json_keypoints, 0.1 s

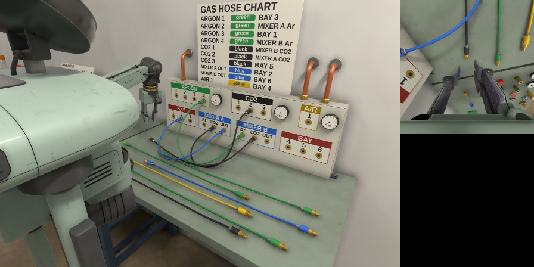R 704 374 118, 5 21 -98, -96 26 1, 30. Base. Camera -8 -458 519, 73 55 -41, 60 -80 -1
{"arm": {"points": [697.7, 348.9, 235.4, 727.6, 367.9, 118.1, 679.5, 381.0, 118.5]}, "base": [0.0, 0.0, 0.000]}

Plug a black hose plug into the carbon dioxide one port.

{"arm": {"points": [698.9, 354.9, 233.4, 728.8, 374.8, 116.2, 680.6, 387.2, 116.6]}}
